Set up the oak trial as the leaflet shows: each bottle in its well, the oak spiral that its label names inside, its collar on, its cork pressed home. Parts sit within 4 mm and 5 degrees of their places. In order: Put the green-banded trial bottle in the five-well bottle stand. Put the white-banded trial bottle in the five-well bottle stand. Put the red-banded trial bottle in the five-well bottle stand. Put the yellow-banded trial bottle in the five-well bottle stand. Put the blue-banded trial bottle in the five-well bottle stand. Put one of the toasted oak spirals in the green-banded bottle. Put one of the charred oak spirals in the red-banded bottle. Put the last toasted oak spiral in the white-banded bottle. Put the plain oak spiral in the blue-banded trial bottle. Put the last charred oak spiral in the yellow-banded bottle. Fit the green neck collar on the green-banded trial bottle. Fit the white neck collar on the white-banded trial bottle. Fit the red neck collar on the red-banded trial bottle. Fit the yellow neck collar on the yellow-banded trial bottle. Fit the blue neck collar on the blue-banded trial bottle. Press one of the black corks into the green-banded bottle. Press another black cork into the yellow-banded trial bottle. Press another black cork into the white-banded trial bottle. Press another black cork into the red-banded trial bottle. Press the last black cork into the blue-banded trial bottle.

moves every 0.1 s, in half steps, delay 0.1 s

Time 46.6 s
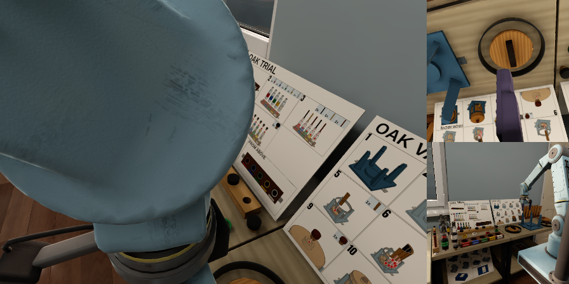C537 R490565273499600500460500591072e429465249

hold
R500488500
R500472500
R498452501
R500436500
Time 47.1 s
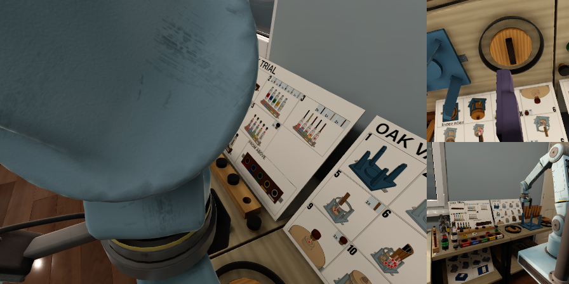C537 R490561273499600500460500591072e428464249

R500436500
R500450500
R500472500
R500490500
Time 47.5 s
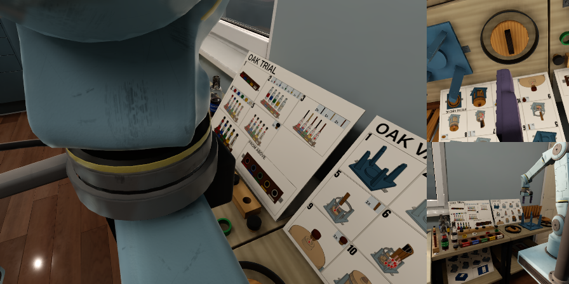C537 R490548273499600500460500591072e421462248

hold
R500500500
hold
R500506500
R500518500e500516500
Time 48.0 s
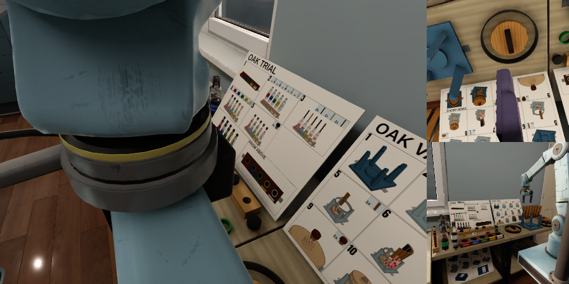C537 R490548273499600500460500591072e421462248

R500532500e499534498
R500544500e502544499
R500550500e503544500
R500548500e503542500
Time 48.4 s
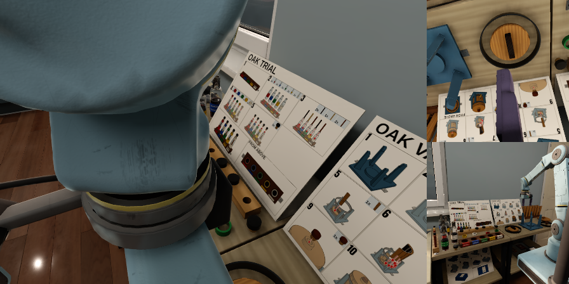C537 R490556273499600500460500591072e421468248

R500546500e503542500
R500538500e500540500
R500540500e500540500
R500538500e500540500
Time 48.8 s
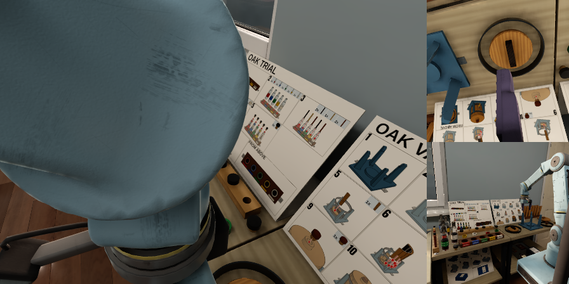C537 R490565273499600500460500591072e422477248

R500536500e497540500
R500528500e493540500
hold
hold
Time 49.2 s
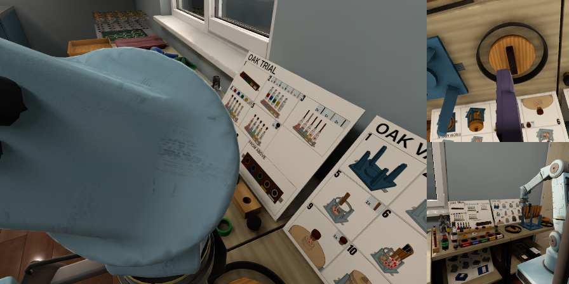C537 R490573273499600500460500591072e421486248

hold
hold
hold
hold
B500506500
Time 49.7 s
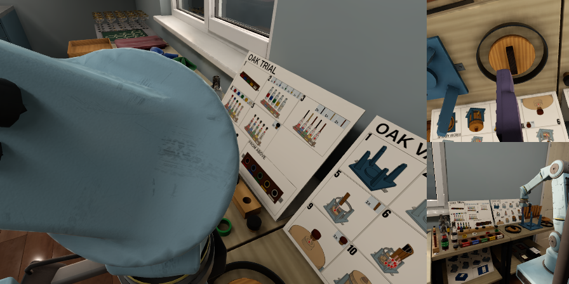C537 R490572273499600500460500591072e421486248

B500516500
B500528501
B499539501
R500500500 B499548501
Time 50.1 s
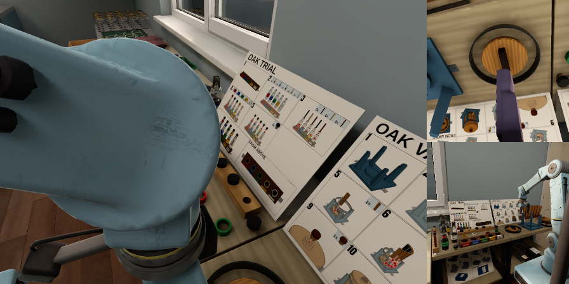C537 R487572281499600500459500591072e416486258

B500554501
B499560501
R498500501 B499563501
B500563501
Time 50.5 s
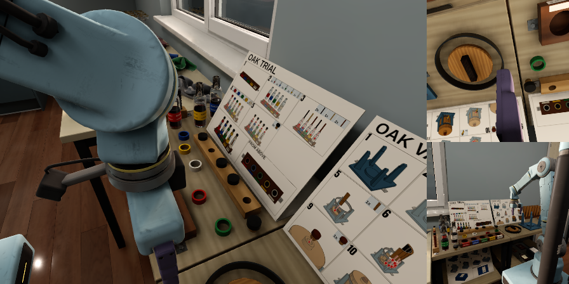C537 R478572300499600500459500591072e409486275

B499561501
B499558501
B500553501
B500545501
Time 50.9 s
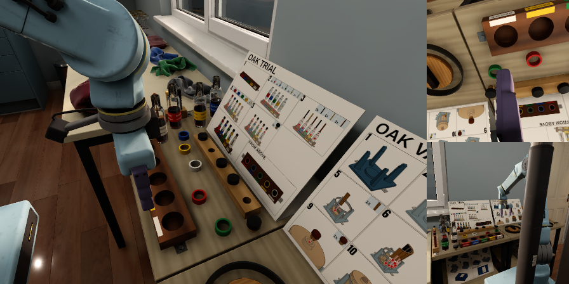C537 R467572325499600500459500591072e397486300

B500535500
B500523500
B500511500
hold
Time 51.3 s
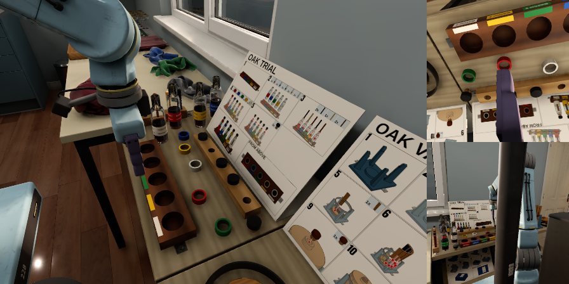C537 R460572340499600500459500591072e391486314

hold
hold
hold
hold
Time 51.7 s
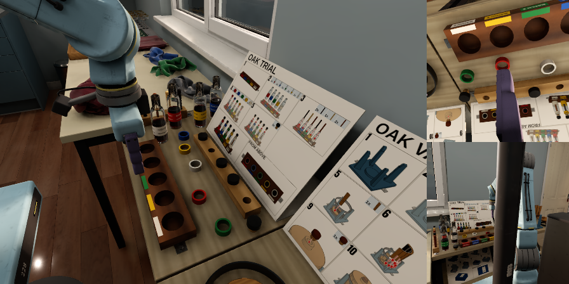C537 R460572340499600500459500591072e391486315

R492498520500520503500
R486496542497540507500
R478496562498558511500
R473496573501570512500
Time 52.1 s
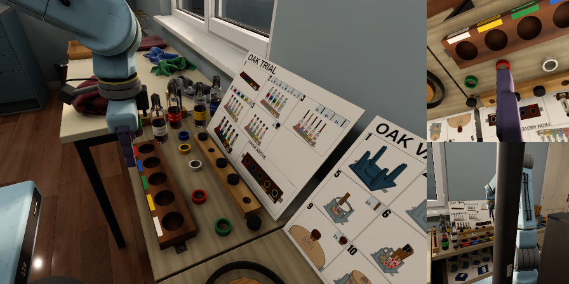C537 R458572346496600499478500597072e391487316

R472494581501576512500
R473494580502576513500
R473494583505578514500
R473496580506574513500
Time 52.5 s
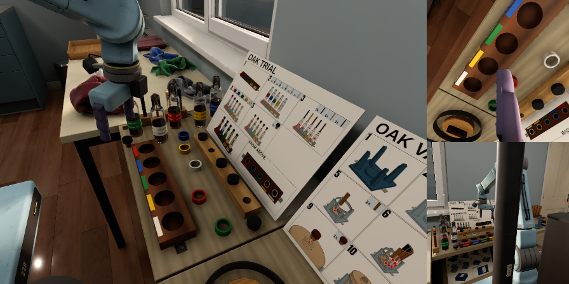C537 R452570364488599504535500594072e393488322

R473494580510576510500
R474494582510576510464
R474492582511576509500
R476494583512576506500
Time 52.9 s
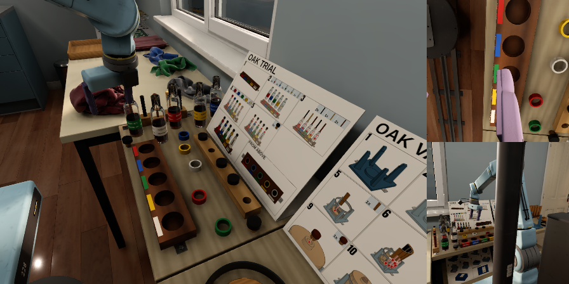C537 R446569384487597520584500555061e392488327

R477492582513576505500
R479492578514574502500
R482494572513568501500
R482494569512564499500
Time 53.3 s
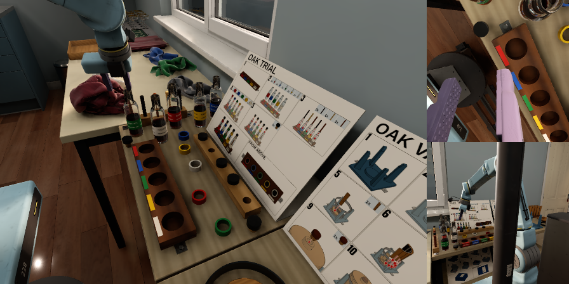C537 R441568401499595532600500502036e388487331

R485494562512560499500
R486494556512556496500
R486494554509552496500
R489502550509546496500
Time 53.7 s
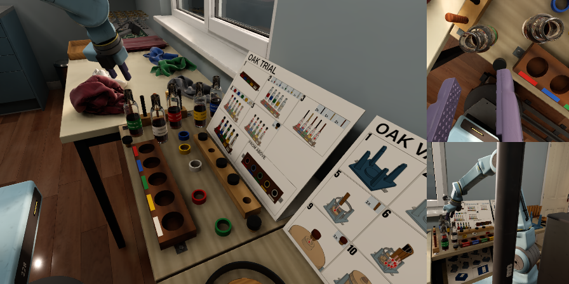C537 R438567412513592536594500465036e384487334

R490514541508540497500
R494516526505526497500
R498508511503512498500
hold
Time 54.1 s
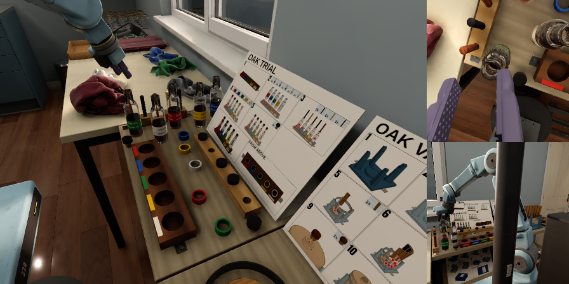C537 R436569420524591535582500442036e381488340

hold
R500500500
hold
hold
R502500499
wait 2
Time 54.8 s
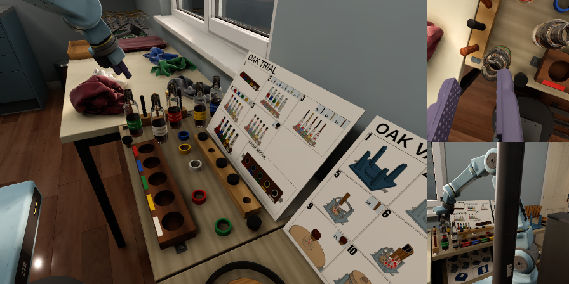C537 R436569420525590535581500442036e381488340

hold
R500492497497500500500
R501488494
R501512494e496502508
R502540496e498506521
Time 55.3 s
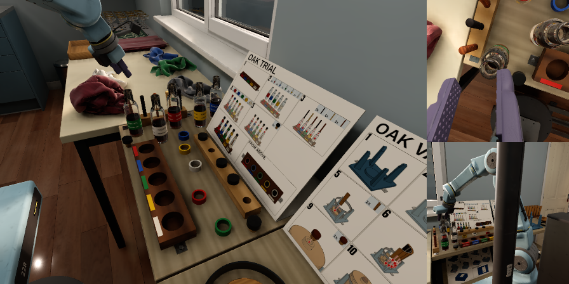C537 R436568419525591534581499442036e381488340

R500534500e498506518
R500512500
hold
hold
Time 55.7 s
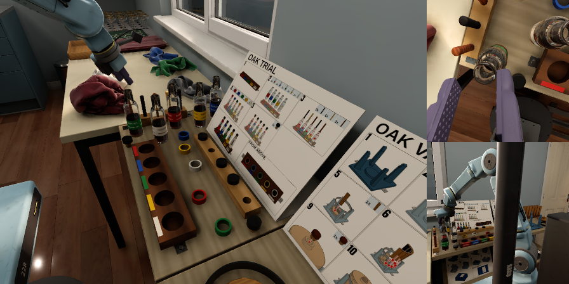C537 R436573419525591534581499442036e380489343

R498514501498498501500
R498530504e499506520
R498540504e497508527
R495542503e497510527
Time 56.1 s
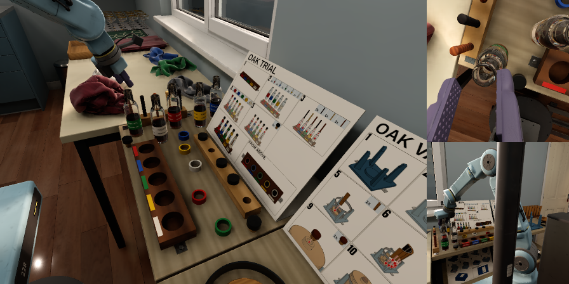C537 R436577419524591533582499442036e381490345

R498542501501500502500e500510524
R498538501501500502464e500510524
R498522501e497506517
R498506501e496502508
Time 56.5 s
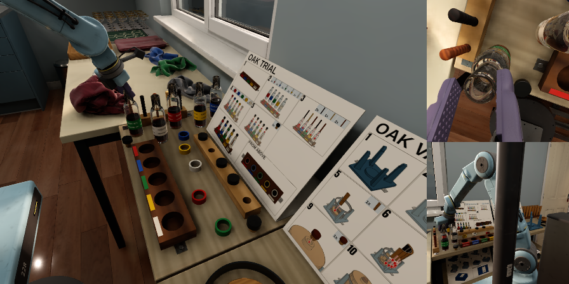C537 R436585419524591534582500443036e380492351

R498500501
hold
hold
hold
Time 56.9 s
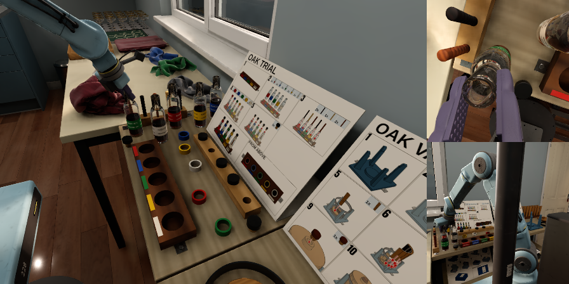C537 R435586420524591534582500443025e379492352

hold
hold
hold
R502474499500500500500e485496493
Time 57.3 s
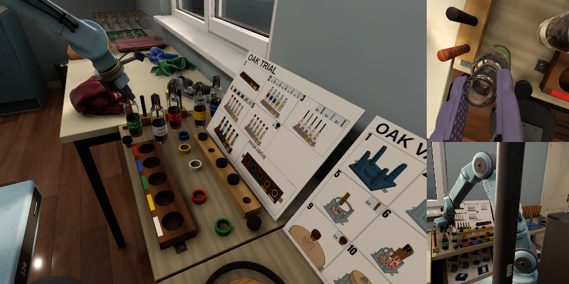C537 R435586420524591534582500443025e379492352

R504450492500502500500e477488482
R516444464500508500500
R535454431500516500500
R542470414502520499500
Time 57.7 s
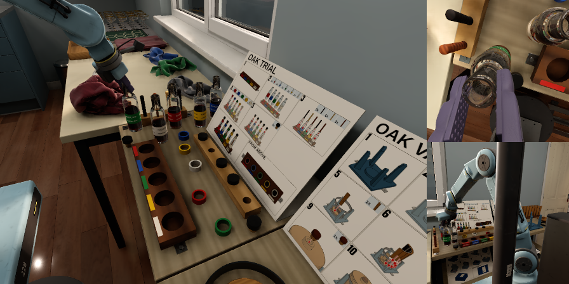C537 R438577414525591532579500439025e376490348

R545480407502522499500
R548488405500524500500
R546488406498524501500
R545488404500524500500
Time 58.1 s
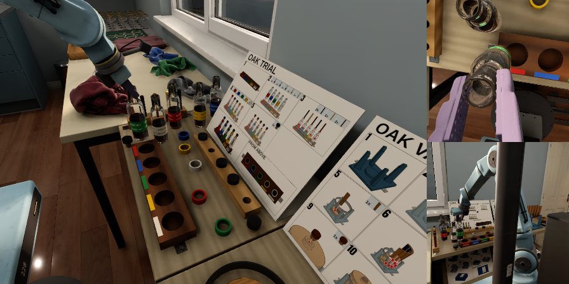C537 R448573394531591528568500427025e376486337

R545488404500524500500
R547488403500524500500
R548488405500522500500
R548494405500522500500
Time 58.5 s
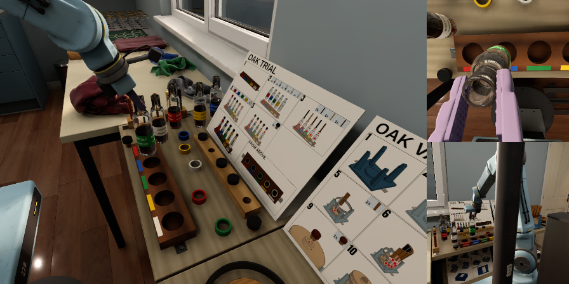C537 R458571374535591522554500416025e376485330

R544504413500522500500
R526526443500516500500
R512542475
R504532492
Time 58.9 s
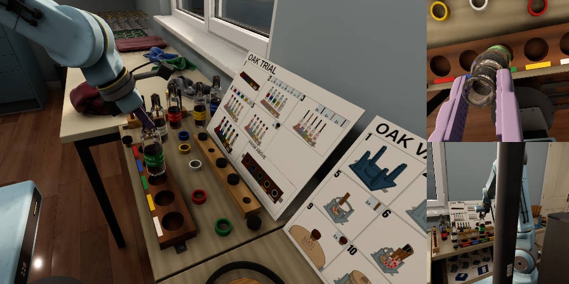C537 R465574358537591517542500409025e379485328

hold
hold
hold
hold
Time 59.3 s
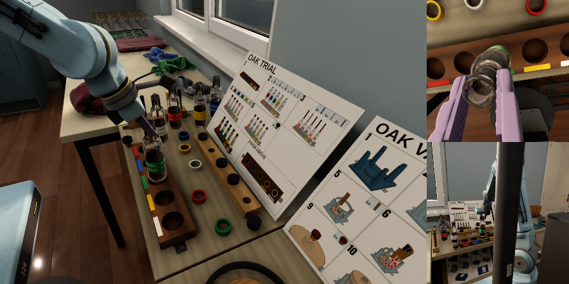C537 R466577358537591517543500410025e381485330

hold
R498498501
R500498503
hold
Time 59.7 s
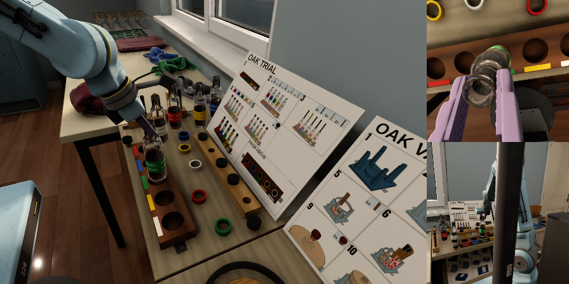C537 R466577358537591517543500410025e381485329

hold
hold
hold
R497494500
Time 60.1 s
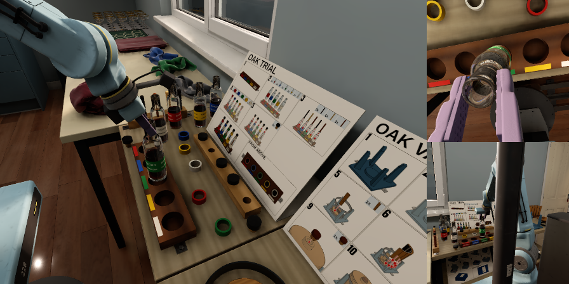C537 R466577358537591517543500410025e381485330

R496490498499500498500
R496488498
R497488500
R499486498
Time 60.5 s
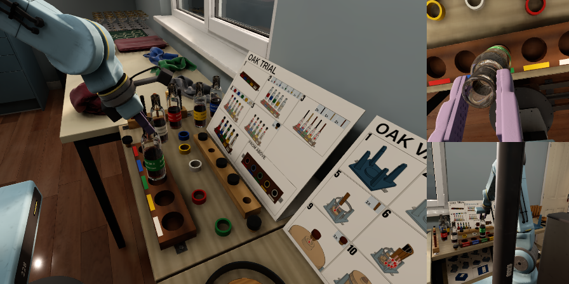C537 R465575358538591517543499410025e379485329

hold
R497502500
R497508500
R499510498
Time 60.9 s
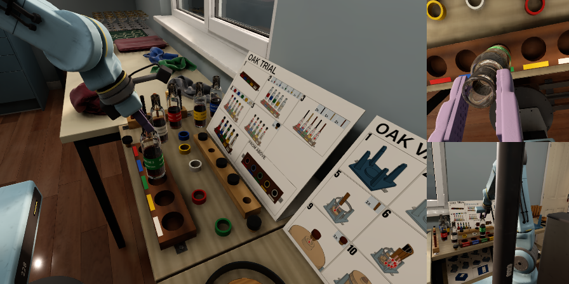C537 R465574357538591517543499410025e379485328

R500510500
R500510500
R500510500
R500510500
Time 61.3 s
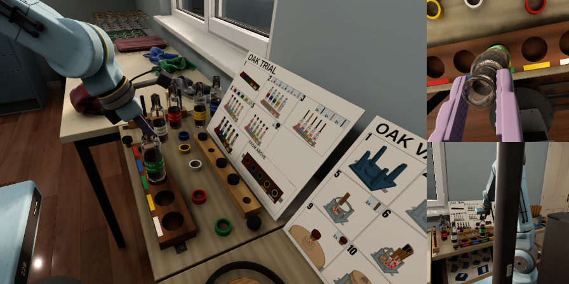C537 R465577357538591517543499410025e380485329

R500510500
R500510500
R500510500
R498510501
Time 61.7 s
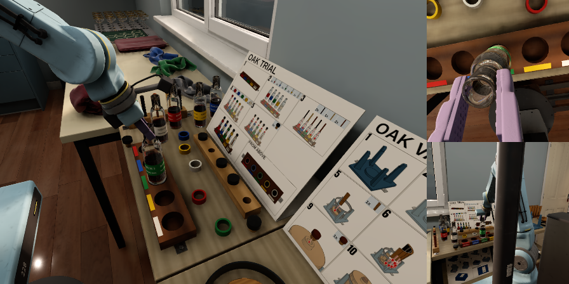C537 R465579357538591517543499410025e381486330

R499506498
R499502498
R500500500
hold
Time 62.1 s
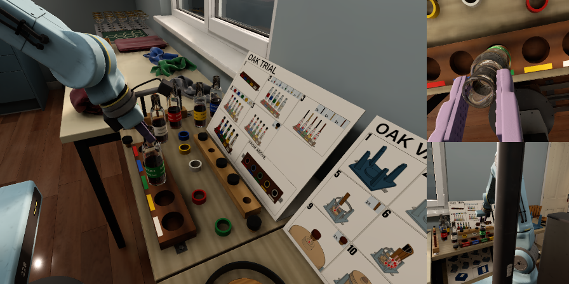C537 R465581357538591517543499410025e382486331

R500498500500500500510
R500500500
R500500500
hold
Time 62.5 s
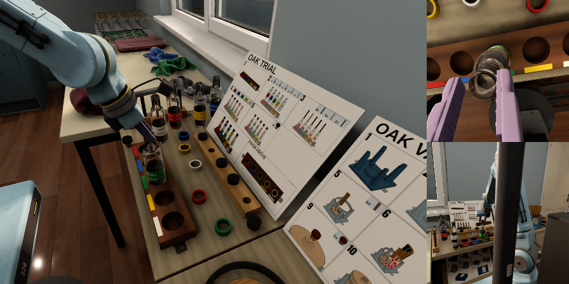C537 R465581357538591517543499410035e382486331

hold
hold
R501474502
R500450510499498498500
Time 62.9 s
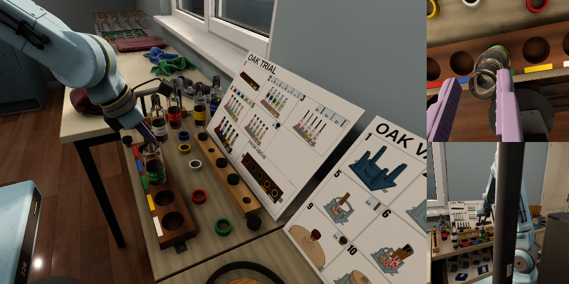C537 R465580357538591517543499410035e382486331

R495456545499494498500
R491480585500488500500
R490494607500486500500
R487500610500484500500
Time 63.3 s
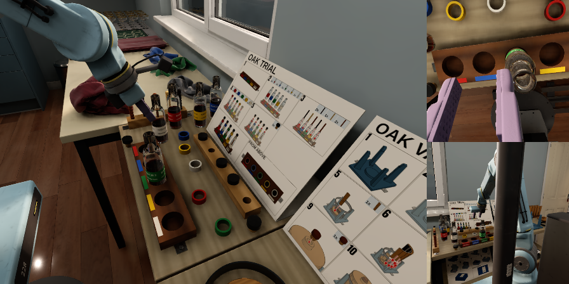C537 R464573370537591519548498412035e379485331

R486504612500484500500
R487504607502486499500
R487502607502484499500e503522559
R488504604500484500500e502524562
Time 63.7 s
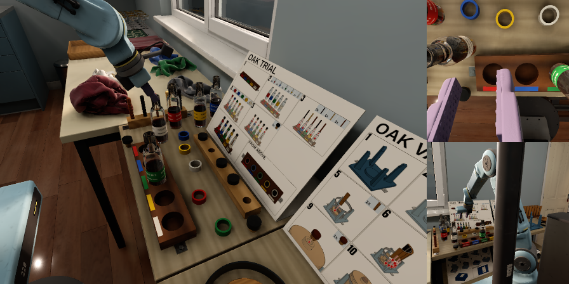C537 R461573394535591523558498418035e380489343

R491514580500488500500e506522550
R494522553501492502500
R497516527
hold
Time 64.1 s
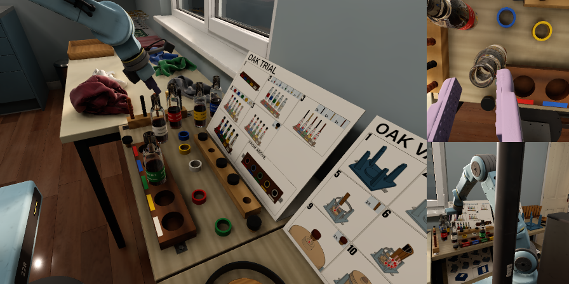C537 R459577409533591526564499423035e381494354

hold
hold
hold
hold
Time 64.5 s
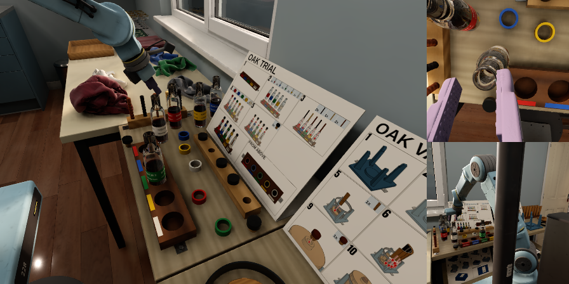C537 R459577410533591526564499423035e382494355

hold
R500500497
hold
hold
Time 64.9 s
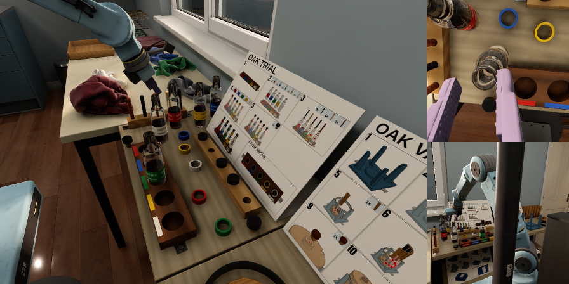C537 R459577409533591526564499423035e382494355

hold
R498512501
R497524502500498497500
R496530505e497510520
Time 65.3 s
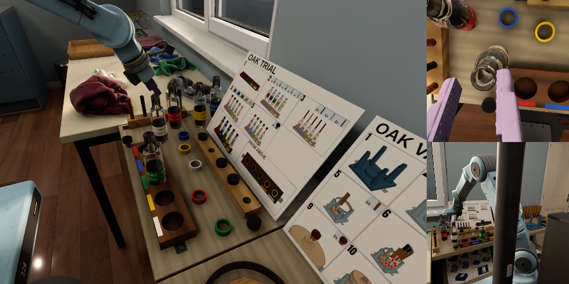C537 R459578410533591526564499423035e382494355

R498530501500500500500
R498532501
R500528500500500500465
R498516501
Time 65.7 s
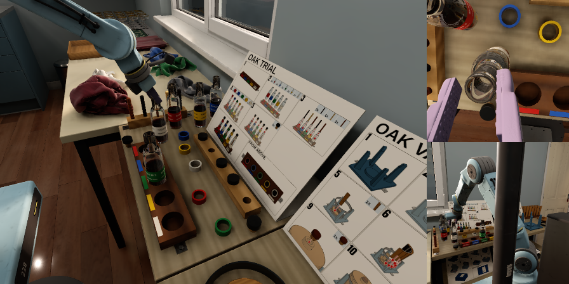C537 R459585410533590526564499424035e382496358

R497506502
hold
hold
R500476500
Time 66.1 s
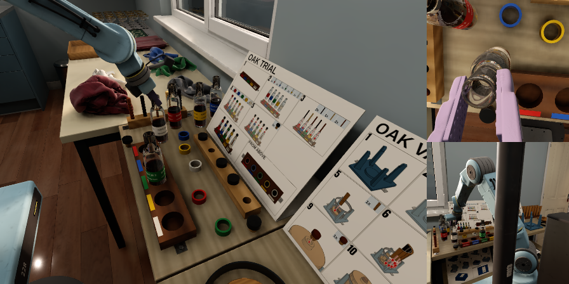C537 R458586410534590526565498424025e383497359

R502452496
R514446471500504500500
R530458442500506500500
R541476422500508500500
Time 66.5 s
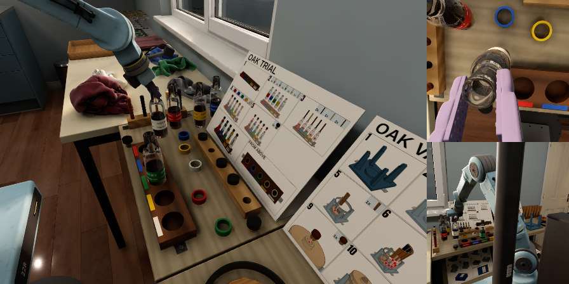C537 R460578406534591525563498423025e381494356

R544490410500508500500
R545496407500508500500
R546496406502508499500
R546496409500510500500
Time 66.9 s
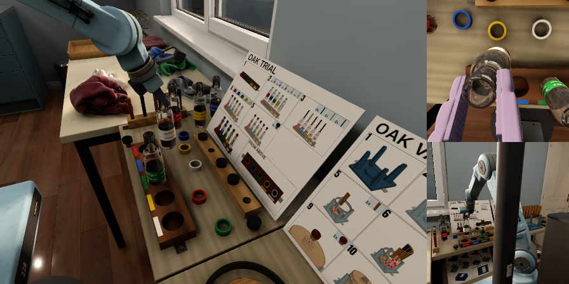C537 R471576385535590524558498419025e385491345

R545496407501510502500
R540496408500508500500
R535496404500508500500
R522496403500508500500
